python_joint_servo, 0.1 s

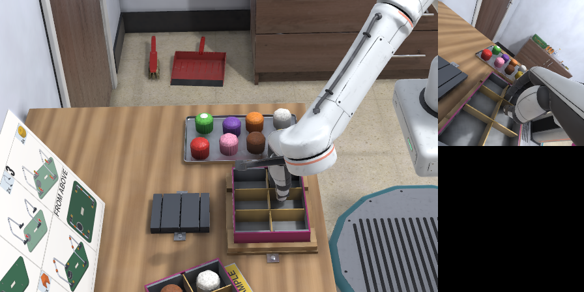R joints -47 37 86 -63 109 109, 503 288 46, 0 -10 -100, 2 -100 10, 9, tips 21 50 176, 33 81 178, 9 81 178, -15 59 82, -31 58 74. Torso joints 416. Camera 620 1340 1051, 1 -76 -64, -100 1 -2
arm.servo_j([-0.815, 0.643, 1.507, -1.107, 1.908, 1.904])
arm.gripper.move(0.009)
arm.move_thumb(0.021, 0.050, 0.176)
arm.move_index(0.033, 0.081, 0.178)
arm.move_middle(0.009, 0.081, 0.178)
arm.move_ring(-0.015, 0.059, 0.082)
arm.move_little(-0.031, 0.058, 0.074)
torso.move(0.416)

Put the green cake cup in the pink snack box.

arm.gripper.move(0.014)
arm.move_thumb(0.021, 0.049, 0.176)
arm.move_index(0.033, 0.084, 0.178)
arm.move_middle(0.009, 0.084, 0.178)
arm.move_ring(-0.015, 0.057, 0.088)
arm.move_little(-0.030, 0.056, 0.081)
